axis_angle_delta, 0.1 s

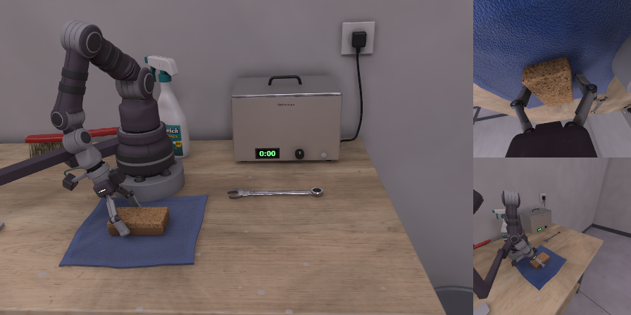R 141 -123 22, 29 29 -91, -71 71 0, 77. Camera 871 -451 497, -70 58 -41, 66 75 -5

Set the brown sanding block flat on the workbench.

position: 0.0 0.0 0.0; gripper: 4.9
